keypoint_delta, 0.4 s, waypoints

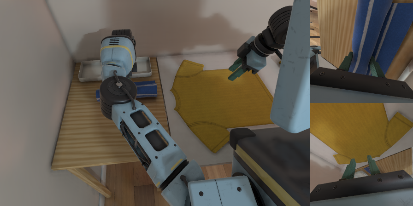R 280 438 461, -29 94 15, -27 7 -96, 35. L -115 572 500, 5 87 -49, -9 50 86, 49. Base. Camera 612, 0 80 60, 100 0 0

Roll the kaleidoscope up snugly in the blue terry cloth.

R500500500500501501500501501 L500500500498509516502491484 B500500500
